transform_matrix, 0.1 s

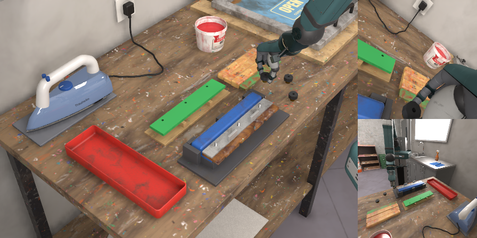R 593 185 113, -1 1 -100, 96 29 0, 12, tips 16 27 124, 16 65 125, 6 45 63. Base. Camera -442 640 955, 72 -14 -67, -20 -98 -1
matrix: -0.292 0.956 -0.007 0.593 0.956 0.292 0.005 0.185 0.007 -0.005 -1.000 0.113; gripper: 0.012; thumb: 0.016 0.027 0.124; index: 0.016 0.065 0.125; middle: 0.006 0.045 0.063
base: 0.000 0.000 0.000

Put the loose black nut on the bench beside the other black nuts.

matrix: -0.213 0.977 -0.003 0.634 0.977 0.213 0.000 0.141 0.000 -0.003 -1.000 0.095; gripper: 0.000; thumb: 0.016 0.039 0.121; index: 0.017 0.054 0.122
